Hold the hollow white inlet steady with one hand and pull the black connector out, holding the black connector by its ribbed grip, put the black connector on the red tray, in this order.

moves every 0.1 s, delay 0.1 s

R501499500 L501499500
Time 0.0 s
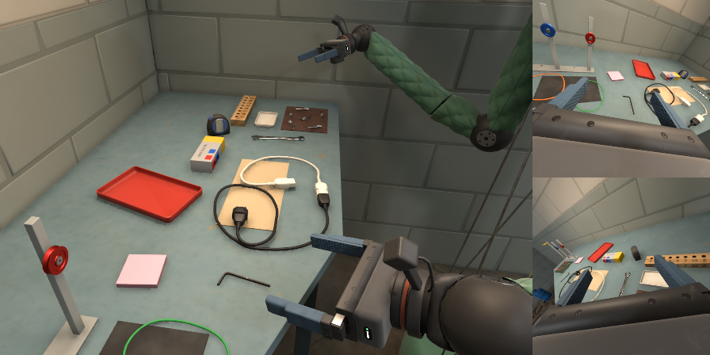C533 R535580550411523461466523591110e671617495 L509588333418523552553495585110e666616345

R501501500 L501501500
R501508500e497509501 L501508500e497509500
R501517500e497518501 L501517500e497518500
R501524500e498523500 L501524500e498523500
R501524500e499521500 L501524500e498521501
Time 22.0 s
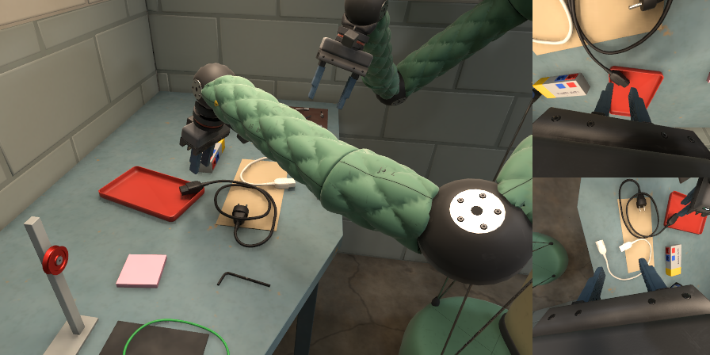C533 R535578450468593483405469508060e610599543 L464612431476595519439500421028e561565326

L517517496497542508500e505500487
L515519500498541509500
L511522502499537508500
L507521506501532507500
L503521507501523505500
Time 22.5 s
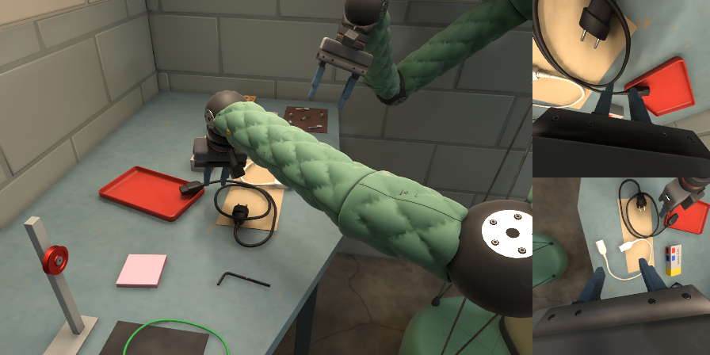C533 R535578449468593484405469508060e610599543 L471622430480593531403485482028e565565317

L500519507501514503500
L499515507500507502500
L499510506
L500506504
L500503502500500500472
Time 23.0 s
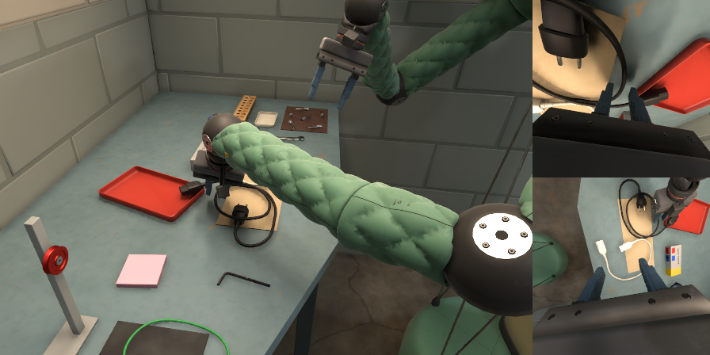C533 R535578449468593484405469508060e610599543 L471632434483592537402480506028e565568320

hold
hold
hold
L501499500
hold
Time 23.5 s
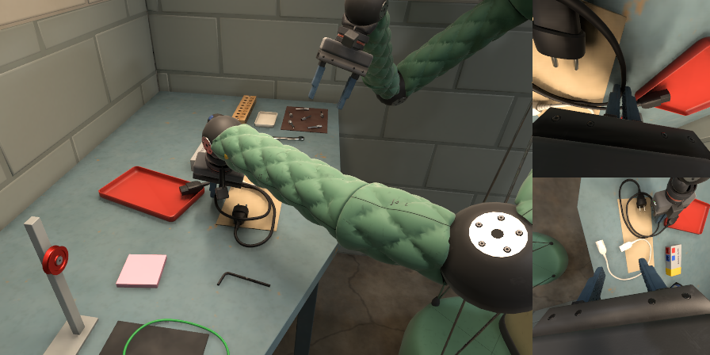C533 R535578450468593484405469508060e610599543 L471633434484592537402480506006e565569321

hold
hold
L499497497501495500500
L496496492501490500500
L493496483500481501500
L492497475500473501500
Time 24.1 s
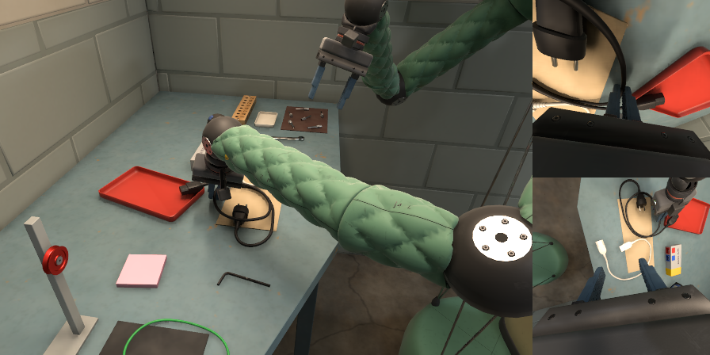C533 R535578450468593484405469508060e610599543 L469633432480591536402480497006e566569320

L493498471500469500500e506504492
L494497470500468500500
L495497468500467500500
L499499469500468500500
L501500468499468500500
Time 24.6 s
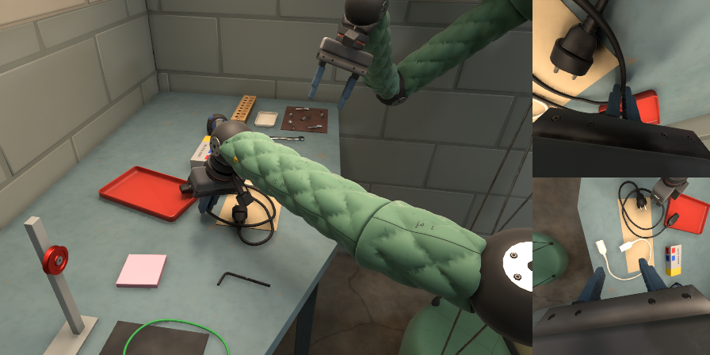C533 R535578449468593484405469508060e609600543 L466632418465591522416480450006e570571313

L503499469499468500500
L506500469500468500500
L507500470500468501500
L507500473499471500500e504507504
L507500478499475500500e501505506
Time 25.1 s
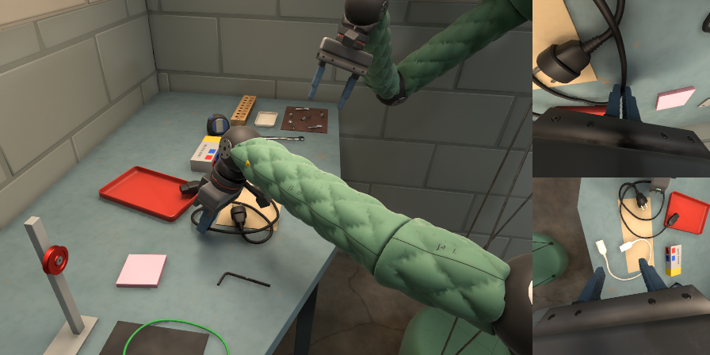C533 R535578449468593484405469508060e609600543 L467633400459591497462480410006e576576310

L505499486500482500500
L505500492500489500500
L503499497500495500500
hold
L501498500
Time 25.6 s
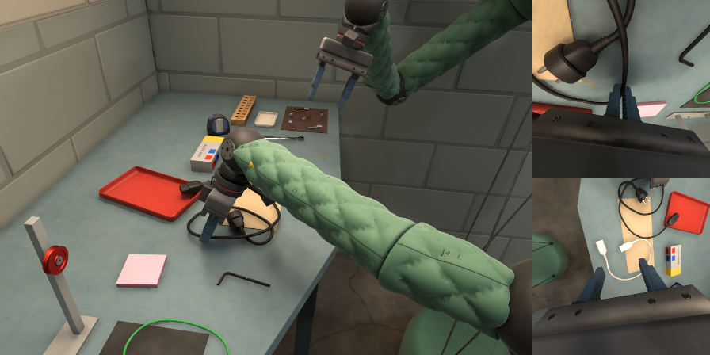C533 R535578449468593484405469508060e610599543 L469633394461591488484480403006e578578310

hold
hold
hold
L501498501
L501498502
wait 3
L501498500500500500518
hold
hold
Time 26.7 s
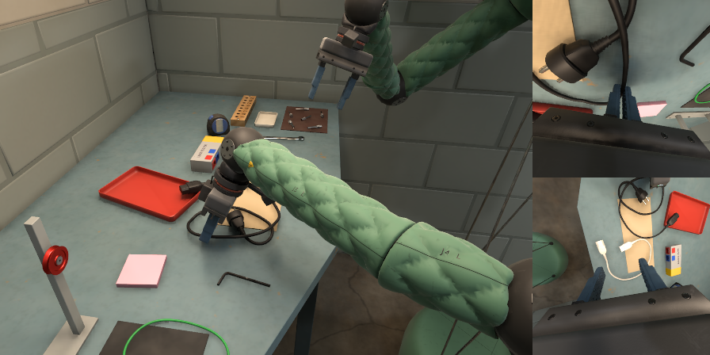C533 R535578449468593484405469508060e610599543 L469633395461591488483480403006e578578310

hold
hold
hold
L501495501
L500489501499499500500
